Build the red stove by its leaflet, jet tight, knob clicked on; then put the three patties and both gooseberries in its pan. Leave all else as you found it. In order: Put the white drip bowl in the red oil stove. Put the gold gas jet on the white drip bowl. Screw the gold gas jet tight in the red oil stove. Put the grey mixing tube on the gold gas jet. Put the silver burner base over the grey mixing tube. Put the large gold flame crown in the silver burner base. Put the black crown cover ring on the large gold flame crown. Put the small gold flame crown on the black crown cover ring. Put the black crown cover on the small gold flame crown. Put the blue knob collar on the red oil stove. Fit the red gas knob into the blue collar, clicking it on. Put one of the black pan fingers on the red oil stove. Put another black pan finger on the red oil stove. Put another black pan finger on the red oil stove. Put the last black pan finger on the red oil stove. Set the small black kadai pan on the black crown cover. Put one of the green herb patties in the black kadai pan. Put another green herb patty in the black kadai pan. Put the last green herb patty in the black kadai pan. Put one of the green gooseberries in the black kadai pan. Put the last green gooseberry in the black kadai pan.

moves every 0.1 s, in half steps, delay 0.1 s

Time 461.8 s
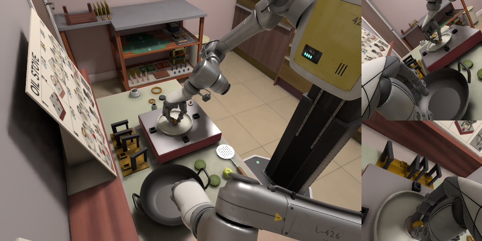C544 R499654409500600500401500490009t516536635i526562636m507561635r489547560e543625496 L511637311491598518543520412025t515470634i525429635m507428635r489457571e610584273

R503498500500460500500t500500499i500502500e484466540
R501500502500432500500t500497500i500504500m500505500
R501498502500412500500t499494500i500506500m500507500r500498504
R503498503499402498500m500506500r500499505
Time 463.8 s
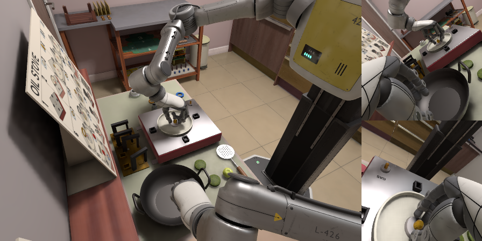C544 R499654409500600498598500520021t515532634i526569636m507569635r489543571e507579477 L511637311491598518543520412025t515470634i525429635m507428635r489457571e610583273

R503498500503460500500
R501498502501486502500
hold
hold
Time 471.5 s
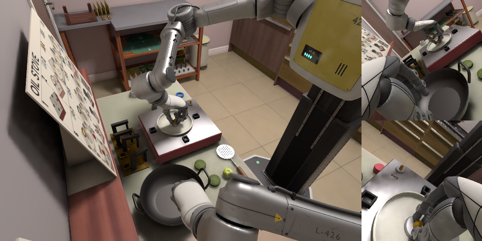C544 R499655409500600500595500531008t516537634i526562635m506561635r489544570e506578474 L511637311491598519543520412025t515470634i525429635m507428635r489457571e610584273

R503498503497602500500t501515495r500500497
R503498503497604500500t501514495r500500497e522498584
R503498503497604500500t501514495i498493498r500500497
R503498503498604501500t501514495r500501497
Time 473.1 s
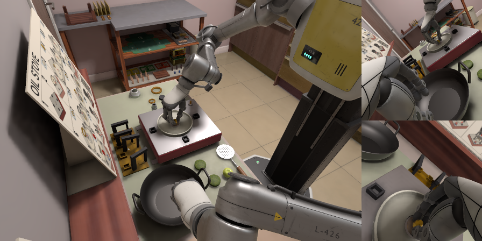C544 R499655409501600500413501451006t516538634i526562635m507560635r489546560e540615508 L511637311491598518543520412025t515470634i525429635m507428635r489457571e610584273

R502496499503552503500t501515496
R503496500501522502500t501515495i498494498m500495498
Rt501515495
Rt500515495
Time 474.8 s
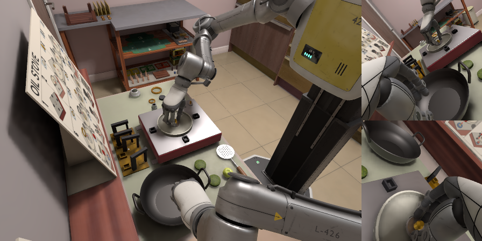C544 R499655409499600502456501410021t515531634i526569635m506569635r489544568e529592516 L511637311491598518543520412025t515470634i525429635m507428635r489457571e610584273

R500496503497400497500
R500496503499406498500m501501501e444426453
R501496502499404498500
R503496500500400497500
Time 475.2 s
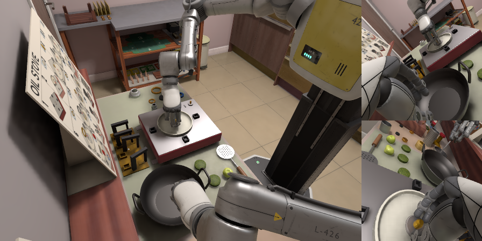C544 R498655409498600501517501401021t515532634i526570635m506569635r489544571e520577512 L511637311491598518543520412025t515470634i525429635m507428635r489457571e610584273

R504496499500396497500i499499500
R504496499500394497500
R503496497500394497500
R503498497503396497500e468510394
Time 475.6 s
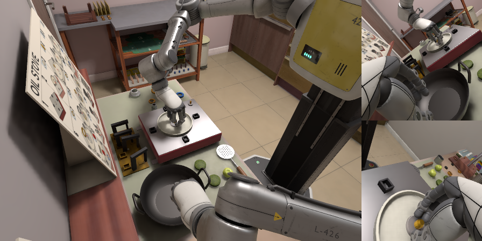C544 R499655409499600499579500439021t515532634i525569635m507569635r489544571e513577497 L511637311491598518543520412025t515470634i525429635m507428635r489457571e610584273

R504498499504396499500
R504496499503396500500
R504498499503402500500
R503498500503414500500e489498428
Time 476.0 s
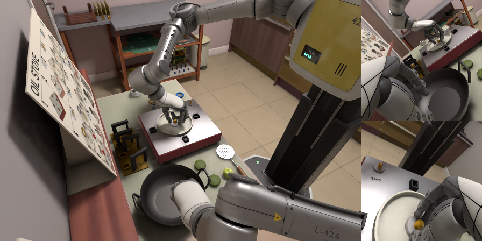C544 R499655409500600498600500510021t515532634i525569635m507569635r489544571e507579479 L511637311491598518543520412025t515470634i525429635m507428635r489457571e610584273

R503498500503440500500
R503498500501472502500
hold
hold
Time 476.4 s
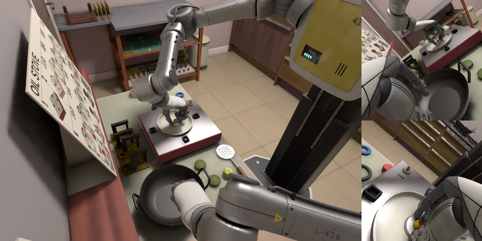C544 R499655409500600499586500551021t515532634i525569635m507569635r489544571e505578470 L511637311491598518543520412025t515470634i525429635m507428635r489457571e610584273

R501498502t500501500i500498500m500497500
Rt501504500i500495500m500495500
Rm500494500
Rt501504500i500495500m500494500
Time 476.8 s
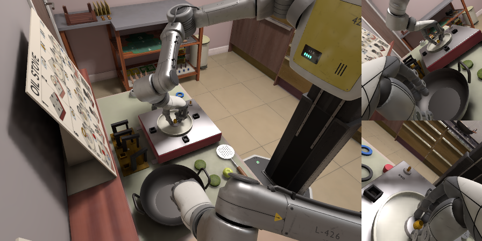C544 R499655409500600499586500551018t516533634i525567635m507567636r489544571e505578470 L511637311491598518543520412025t515470634i525429635m507428635r489457571e610584273

Rt501504500i500495500m500494500
Ri500495500m500497499
Rt500501500i500499500
R501498502500506500500t500506498i500498499m499496498
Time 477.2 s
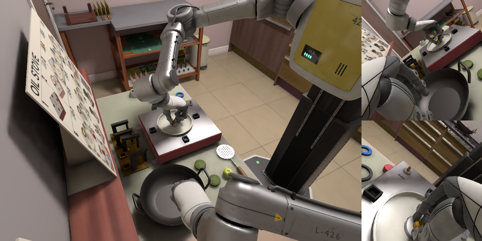C544 R499655409500600499586500551009t516536634i526562636m507562636r489544571e505578470 L511637311491598518543520412025t515470634i525429635m507428635r489457571e610584273

R501500502500530500500t501512496i499495498m499493497r500500497
R501500502500558500500t501516495i499493497m499492497
R503498503500584500500t501513495m500494497r500500497
R503498503500598500500t501514495i498493497r500500497e512500566
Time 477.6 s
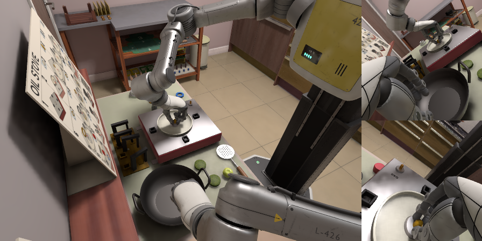C544 R499655409500600500595500532007t516538634i526562635m507560635r489544569e506579474 L511637311491598519543520412025t515470634i525429635m507428635r489457571e610584273

R503498503500602500500t501514495r500500497
R501498504497604500500t501514496r500500497
R503498503497604500500t501514496r500501497e528494589
R503498503498604501500t501514496r500501497
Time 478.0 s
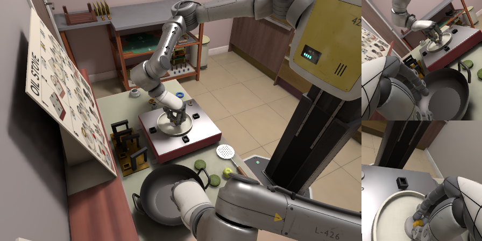C544 R499655409499600501592501461007t516538634i525562635m507560635r489544565e510578490 L511637311491598519543520412025t515470634i525429635m507428635r489457571e610584273

R503498503498604501500t501514496r500501497
R503498503498604501500t501514495
R503498503497602500500t501513495i499492497r500501498e540508569
R506498500496600501500t500513496e556560560
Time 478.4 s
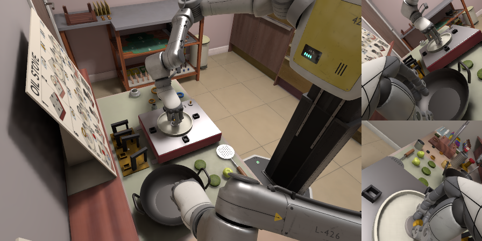C544 R498655409499600502540502408006t517539634i525563635m507560635r489545561e517575507 L511637311491598518543520412025t515470634i525429635m507428635r489457571e610584273

R506498500497600503500t500512496i498491497r499502499
R506498500497602503500t500513496e569614525
R504498499497604503500t500513496
R504498499500606503500t500513495
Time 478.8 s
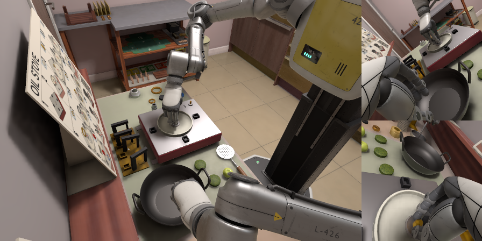C544 R499655409501600501469501405006t517538634i525562635m507560635r489547560e529591517 L511637311491598518543520412025t515470634i525429635m507428635r489457571e610584273

R503498497500606503500t500513495
R503498497500604503500t500513495
R502496499501594502500t500514495m499495498
R502496499501580502500t500514495
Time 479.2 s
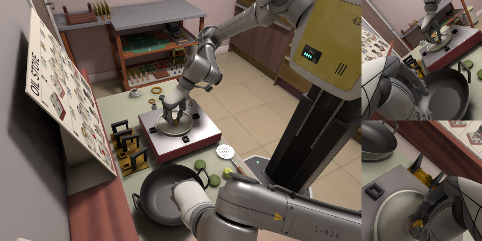C544 R499655409501600500408501461007t516538633i525562635m507560635r488547560e541619503 L511637311491598518543520412025t515470634i525429635m507428635r489457571e610584273

R502496499503550503500t500514495
R503496500t500515496m500496499
Rt500515496
Rt500512496i499494498m500497499
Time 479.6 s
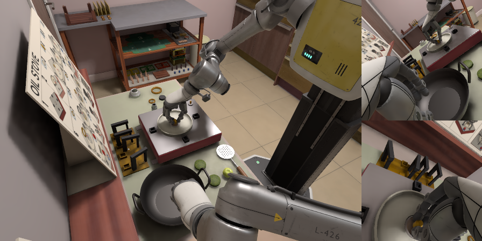C544 R499655409500600500401500489006t516537634i525561635m506559635r488547560e543625497 L511637311491598518543520412025t515470634i525429635m507428635r489457571e610584273

R503498500500500500500t499510497i499495498m500498499
Rt499510497
R502496499t499509497
Rt499509497
Rt499510497i499494498
Rt499512496i499493498m500496498
Rt499514496
Rt499515495i499492497m500495498
Rt499508498i499496499m500498499
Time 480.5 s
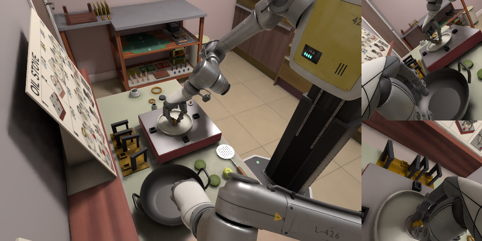C544 R499655409500600501401500489008t516536634i525562636m506560636r488547560e543625496 L511637311491598518543520412025t515470634i525429635m507428635r489457571e610584273

Rt500501500i499500500m500499500
Rt500499500i500501500m500501500
R502498499i500501500m500501500
R502500499500486500500t500499500i500501500m500501500e490486513
R503500500500458500500i500502500m500502500
R503498500500430500500t499496500i500505500m500505500
R501498502499410498500t499495500i500505500m500509500r500498505
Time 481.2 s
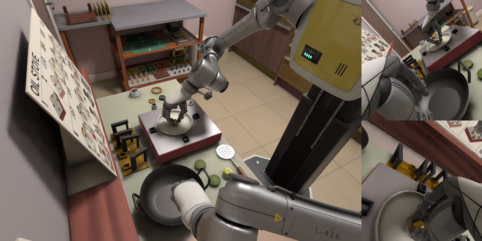C544 R499655409500600501405500470012t516535634i526564635m506563636r488547560e541622500 L511637311491598519543520412025t515470634i525429635m507428635r489457571e610584273

R503498503499400498500t500497500i500504500r500499505e464398575
R503498503497398500500m500504500r500499506
R500498503497396500500t500501500r501499506
R500498503499396498500m501500500
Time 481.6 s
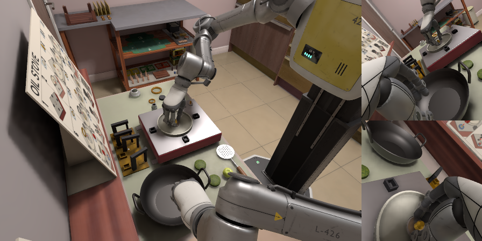C544 R499655409499600502458501409021t515531634i526569635m506569635r489545567e532596516 L511637311491598518543520412025t515470634i525429635m507428635r489457571e610584273

R500496503497398497500r501498504
R498496501497402497500r500499502
R498496501499402498500e445448442
R503496500500398497500
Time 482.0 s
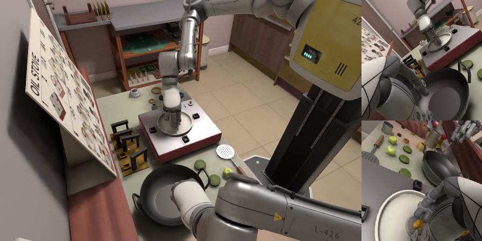C544 R499655409498600501520501402021t515532634i526569636m507569635r489543571e521579513 L511637311491598518543520412025t515470634i525429635m507428635r489457571e610584273

R504496499500396497500
R503496497500394497500
R504496499502394499500
R504496499502396499500
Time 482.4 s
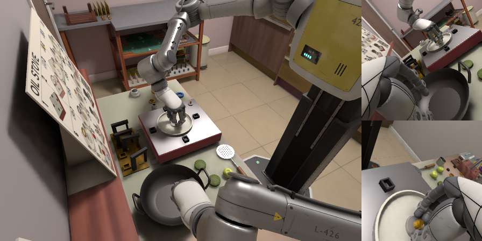C544 R499655409499600499581500442021t515532634i526569635m507569635r489544571e513578498 L511637311491598518543520412025t515470634i525429635m507428635r489457571e610584273

R504496499503396500500e471504398
R503498500503394500500
R502496499503400500500
R502496499503410500500
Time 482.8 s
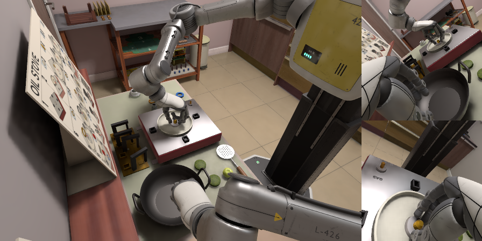C544 R499655409500600498599501514021t515532634i526569635m507570635r489544571e508579480 L511637311491598518543520412025t515470634i525429635m507428635r489457571e610584273

R503498500503432500500e492496444
R503498500503464500500
hold
R501498502501498502500
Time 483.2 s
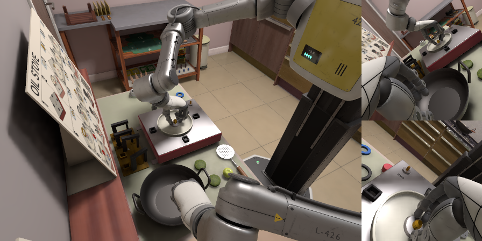C544 R499655408501600499586500551021t515532634i526569635m507570635r489544571e506579471 L511637311491598518543520412025t515470634i525429635m507428635r489457571e610584273

hold
Rt501503500i500497500m500497500
Rt501506500i500495500m500495500
Ri500495500
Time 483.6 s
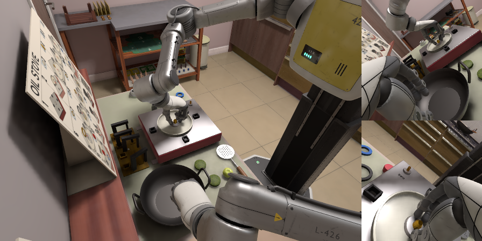C544 R499655409500600499586500551018t516533634i526568636m507568635r489544571e506579470 L511637311491598518543520412025t515470634i525429635m507428635r489457571e610584273

Rt501505500i500495500m500495500
R503500503t500500499i500495500m500495500
Ri500499500m500495500
Rm500495500
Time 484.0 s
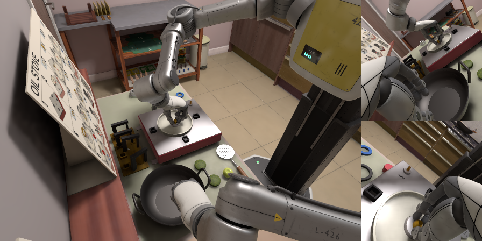C544 R499655409500600499586500551010t516536634i526562636m507562635r489544571e506579470 L511637311491598518543520412025t515470634i525429635m507428635r489457571e610584273

R501498502t501507499i499497499m499499499
R501498502500512500500t501513497i499493498m499497498r500500497
R501498502500540500500t501510498i499495499m499499498
R501498502500568500500t501510497i499495498m500497498r500500497
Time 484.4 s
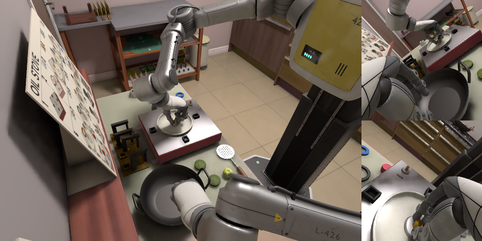C544 R499655409500600500589500545008t516537634i526562636m507561635r489544569e506579471 L511637311491598519543520412025t515470634i525429635m507428635r489457571e610584273

R503498503500588500500t501511497i499494498r500500497
R503498503500598500500t501512496i498493497m500496498r500500497e514502569
R503498503497602500500t501514496m500495498r500500497
R504498502497604500500t501515495i498493497r500501497
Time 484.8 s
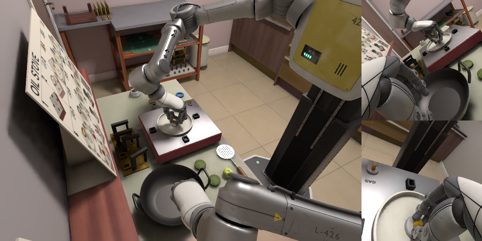C544 R499655409499600501598501482007t516537634i526561635m507561635r489544566e508579482 L511637311491598518543520412025t515470634i525429635m507428635r489457571e610584273

R504498502498604501500t501516495i499492497m500495498r500501497e528494586
R503498500498604501500t501516495r500501497
R501498502498604501500t501516495r500501498
R503498503497602500500t501516495r500501498
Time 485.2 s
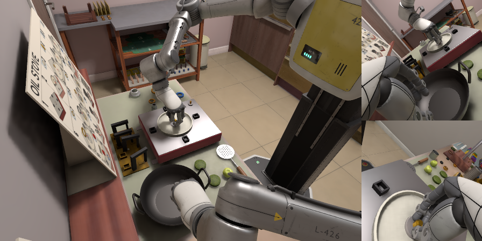C544 R499655409499600501559502419006t516538634i526561635m507560635r489545562e514578501 L511637311491598518543520412025t515470634i525429635m507428635r489457571e610584273

R506500500497600500500t501515495m499494497r500501499e545528562
R507498499497598500500t501514495i497491497r500501499e559572554
R506498498497600503500t501515495
R504498499498604504500t501515495i498492498
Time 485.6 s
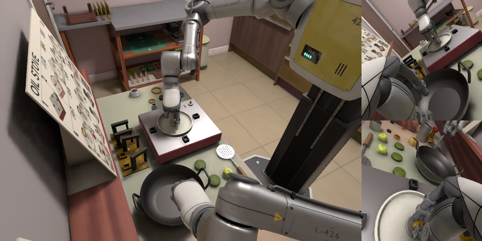C544 R499655409501600501490502400006t517538634i526561635m506561635r489546560e524583514 L511637311491598518543520412025t515470634i525429635m507428635r489457571e610584273

R503498497498606504500t501515495i498492497
R503498497500604503500t500515495
R503498497500604503500t500515495
R502498499500602503500t500515495
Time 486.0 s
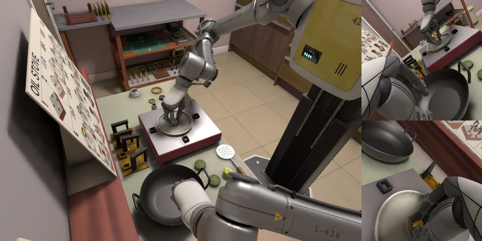C544 R499655409501600500425501434006t516538634i526561635m506560634r489546560e537606514 L511637311491598518543520412025t515470634i525429635m507428635r489457571e610584273

R502496499501592502500t500515495m500495498
R502496499503572503500t500516495
R502496499503540503500t500515495
Rt500515495
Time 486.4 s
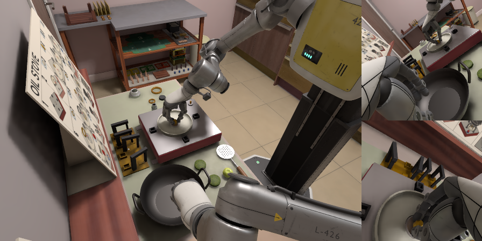C544 R499655409501600500401501488006t516538634i525561635m506561635r489546560e543624498 L511637311491598518543520412025t515470634i525429635m507428635r489457571e610584273

Rt500515495
Rt500514495
Rt500509498i499496499m500497499
Rt500502500i500499500m500499500
Rt500499500i500501500m500501500
hold
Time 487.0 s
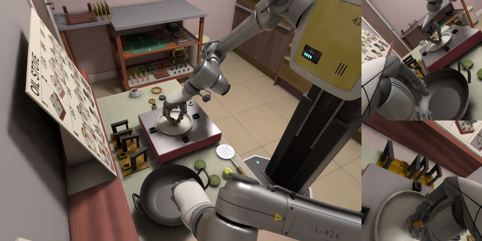C544 R499655409500600500401500490008t516536635i526562636m506561635r489546560e543626496 L511637311491598518543520412025t515470634i525429635m507428635r489457571e610584273

R503500500500490500500t500500499i500501499m500501499
R503500500500464500500i500501500m500501500
R501498502500436500500t500497500i500504500m500504500
R501498502500414500500t499495500i500506500m500507500r500498504e471420580
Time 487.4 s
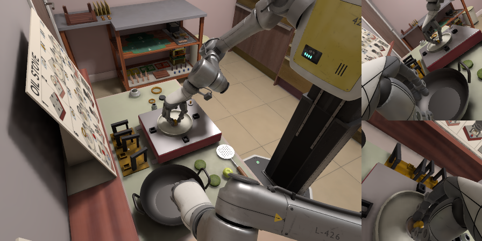C544 R499655409500600501404500473011t516535634i526563635m506563635r489546560e543624499 L511637311491598519543520412025t515470634i525429635m507428635r489457571e610584273

R501498502499400498500t499495500i500505500m500507500r500497507
R503498503499396498500t500499500m500503500r500497507
R503496503497396500500r500499506
R501496502497396497500r500500504
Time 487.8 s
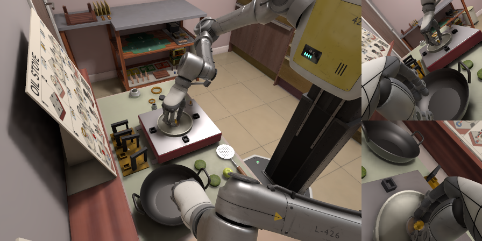C544 R499655409499600502446501416021t515531634i526569635m506569635r489543567e536605514 L511637311491598518543520412025t515470634i525429635m507428635r489457571e610584273

R500496503497398497500r500501503
R497496503499400498500
R498498501499402498500m501501501r500500501e443440446
R502496499500400497500
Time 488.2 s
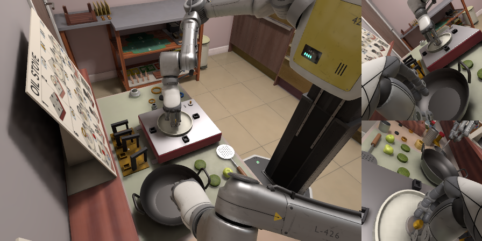C544 R498655409498600501516501401021t515532634i526570635m506569635r489544571e523581513 L511637311491598518543520412025t515470634i525429635m507428635r489457571e610584273

R506496500500396497500
R504496499500394497500
R504496499500394497500
R504496499502396499500
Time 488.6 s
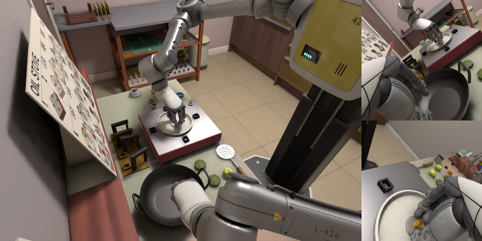C544 R499655409499600499579501439021t515532634i526569635m507569635r489543571e514579500 L511637311491598518543520412025t515470634i525429635m507428635r489457571e610584273

R504498499502396499500
R504498499504396499500e474502399
R504498499503398500500
R502496499503408500500
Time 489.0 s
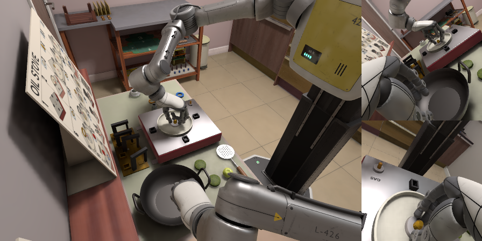C544 R499655409500600499600500509021t515532634i526569635m507569636r489543571e508580481 L511637311491598518543520412025t515470634i525429635m507428635r489457571e610584273

R501498502503424500500
R501498502503456500500
hold
R503498500501498502500
